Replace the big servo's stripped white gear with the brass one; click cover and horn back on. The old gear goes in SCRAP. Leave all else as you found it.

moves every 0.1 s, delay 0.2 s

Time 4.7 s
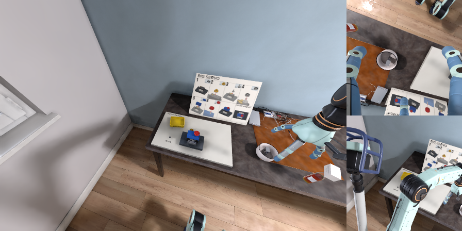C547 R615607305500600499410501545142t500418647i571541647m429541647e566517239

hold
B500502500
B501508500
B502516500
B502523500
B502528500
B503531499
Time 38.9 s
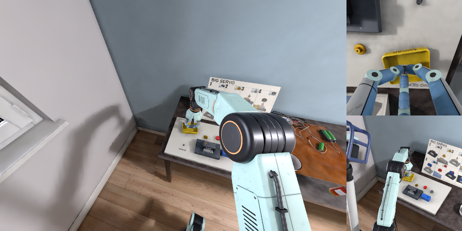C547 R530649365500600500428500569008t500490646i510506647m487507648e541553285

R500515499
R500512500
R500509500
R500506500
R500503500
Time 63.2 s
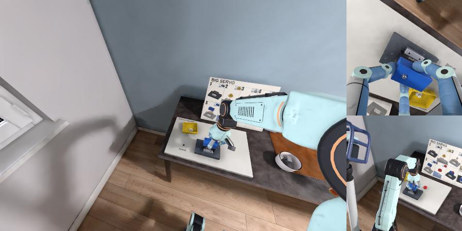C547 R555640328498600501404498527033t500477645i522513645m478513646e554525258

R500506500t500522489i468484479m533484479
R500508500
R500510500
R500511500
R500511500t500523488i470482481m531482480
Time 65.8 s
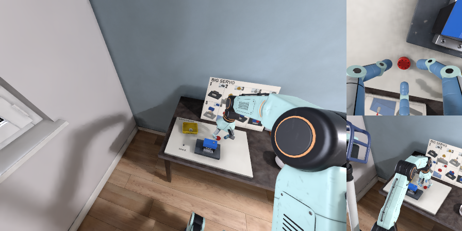C547 R572651349500600500414500551051t500466646i529517646m471517647e561542276

hold
R500506499t500504501i497498501m504497500
R500513499
R500514499t500504500i496498500
R500511499t500504499i495497499m505497499
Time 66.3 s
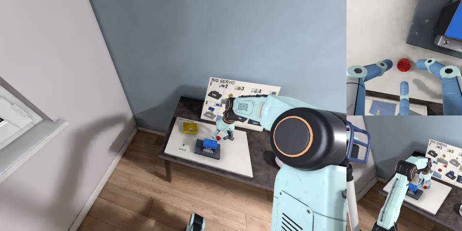C547 R572654348500600500414500551046t500469647i527516647m474515647e561544276

R500507500t500501500i498499500m501500500
R500505500
R500503500
hold
Rm499500500
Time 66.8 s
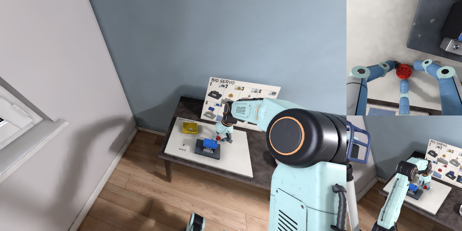C547 R572658348500600500414500551040t500471647i524514647m476514647e561545278

hold
Rt500506500i495497500m504497500
hold
Ri495497500
Rt500506500i495497500m505498500
Rt500506500i495497500m504498500
Rt500506500i495497500m505498500
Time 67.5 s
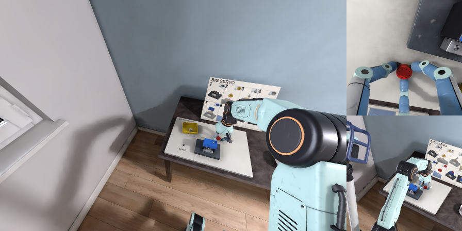C547 R572658348500600500414500551029t500477647i519511647m480511647e561545278

Rt500506497i493496497m506496497
Rt500516492i481489488m519489489
Rt500525485i470482477m530483478
Rt500528483i467481474m533481475
Rt500527484i469482476m532481476
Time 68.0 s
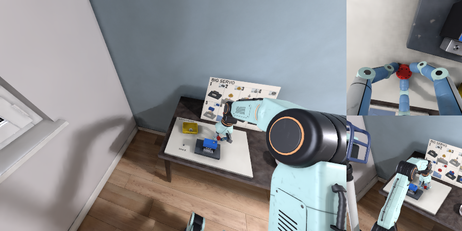C547 R572658348500600500414500551023t500480647i516509646m482510646e561545278

hold
hold
R499486499500503500500
R496472496500507500500
R489463487500512500500
R483461479499516500500
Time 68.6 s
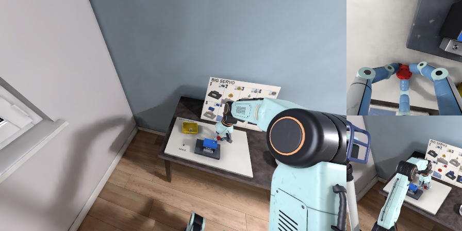C547 R571654348500600500416500554022t500481646i516510646m483511646e560542275

R480463476499518500500
R478466475499519500500
R477467473499519500500
R477470472499518501500
R481487478500514501500
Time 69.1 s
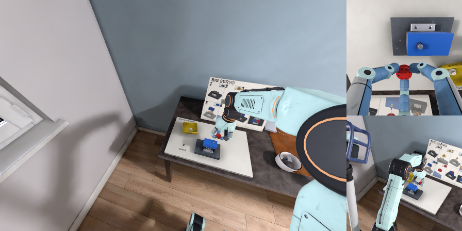C547 R562635336501600500436500577022t500481646i516510646m483511646e555526260

R488505486499508500500
R494509494499503500500
hold
hold
hold
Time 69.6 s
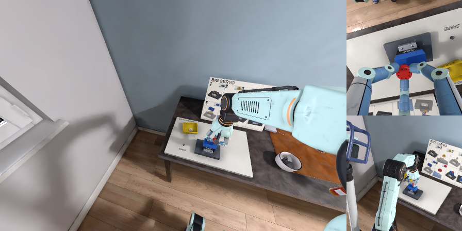C547 R554632328501600500451500587022t500481646i516510646m483511646e554522254

R500501500
R500502501
R500502501
R500503501
R500504500
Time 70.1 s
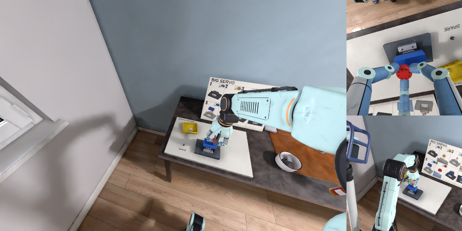C547 R554632328500600500451500587022t500481646i516510646m483511646e554522255

R500505500
R500505500
R500505500
R500505500
R500505500
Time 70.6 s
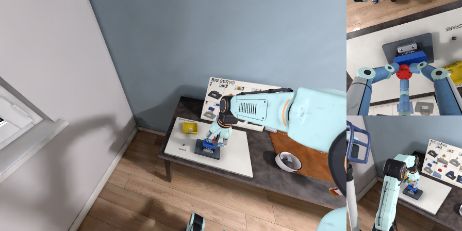C547 R554635328500600500451500587022t500481646i516510646m483511646e554523256

R500506500
R500508500
R500509500
hold
hold
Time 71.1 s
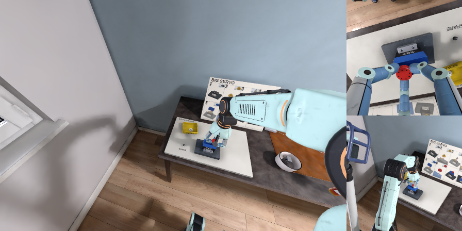C547 R555636328500600501451500587022t500481646i516510646m483511646e554524257

hold
R500503500t500519490i477486485m524486485
R500499500t500506498i493496497m508496497
R500499500t500499500i501500500m499500500
R500498500t500497500i502501500m498501500
R500488500t500495500i504503500m496502500
R500476500t500481500i517509500m484509500
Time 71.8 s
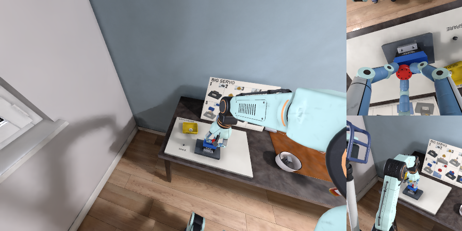C547 R555635328500600500451500587026t500479647i517511646m481511646e554523256

R500465500t500470500i526515500m474515500
R500458500t500465500i532518500m469518500
R500454500t500464500i533519500m467519500
R500457500t500471500i530517500m473515500
R499472500m482510499
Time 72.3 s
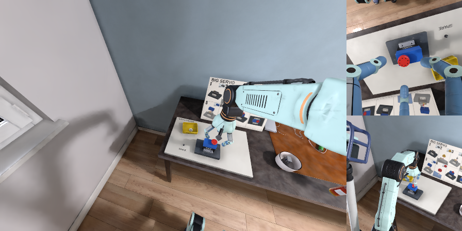C547 R555618328500600500451500587094t500444647i546527647m453528647e553519248

R499489500t500491499i509505499
R500497500t500495499
Rt500497500
Rt500499500
Rt500501500
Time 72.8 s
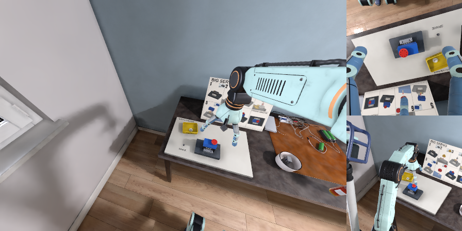C547 R554608328500600500451500587142t500418646i571541647m429541646e553517246

hold
hold
hold
hold
hold
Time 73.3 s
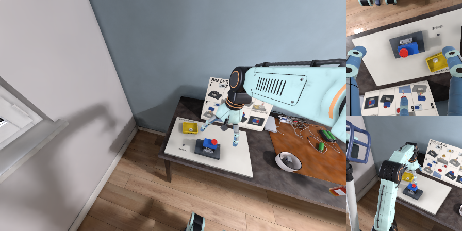C547 R554608328500600500451500587142t500418646i571541647m429541646e553517246

hold
hold
hold
hold
hold
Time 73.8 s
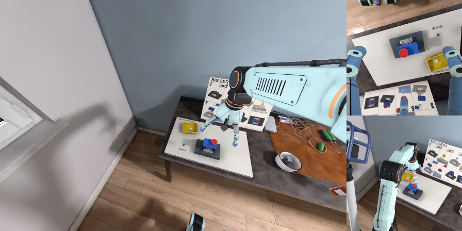C547 R554608328500600500451500587142t500418646i571541647m429541646e553517246

done
